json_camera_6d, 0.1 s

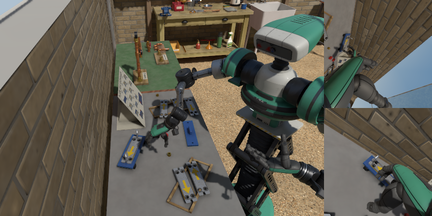R -22 192 1263, 0 81 59, -100 -2 3, 66, tips 15 6 125, 24 87 125, 6 87 126, -10 40 66, -21 39 60. L 349 120 818, -47 -88 -7, 83 -41 -39, 96, tips 15 12 123, 21 -106 124, 4 -106 125, -13 -107 122, -28 -104 102. Base. Camera 1028, -2 -81 -58
{"right": {"position": [-0.022, 0.192, 1.263], "rotation": [-0.036, 0.593, -0.805, -0.999, -0.019, 0.030], "gripper": 0.066, "thumb": [0.015, 0.006, 0.125], "index": [0.024, 0.087, 0.125], "middle": [0.006, 0.087, 0.126], "ring": [-0.010, 0.040, 0.066], "little": [-0.021, 0.039, 0.060]}, "left": {"position": [0.349, 0.120, 0.818], "rotation": [-0.317, 0.240, -0.918, 0.825, -0.407, -0.391], "gripper": 0.096, "thumb": [0.015, 0.012, 0.123], "index": [0.021, -0.106, 0.124], "middle": [0.004, -0.106, 0.125], "ring": [-0.013, -0.107, 0.122], "little": [-0.028, -0.104, 0.102]}, "base": [0.000, 0.000, 0.000]}

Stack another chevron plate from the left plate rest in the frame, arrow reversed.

{"right": {"position": [0.026, 0.205, 1.243], "rotation": [0.035, 0.591, -0.806, -0.999, 0.022, -0.027], "gripper": 0.066, "thumb": [0.015, 0.006, 0.125], "index": [0.024, 0.087, 0.125], "middle": [0.006, 0.087, 0.126], "ring": [-0.010, 0.040, 0.065], "little": [-0.021, 0.039, 0.060]}, "left": {"position": [0.349, 0.119, 0.818], "rotation": [-0.317, 0.240, -0.918, 0.825, -0.407, -0.391], "gripper": 0.096, "thumb": [0.015, 0.012, 0.123], "index": [0.021, -0.106, 0.124], "middle": [0.004, -0.106, 0.125], "ring": [-0.013, -0.107, 0.122], "little": [-0.028, -0.104, 0.102]}, "base": [0.000, 0.000, 0.000]}
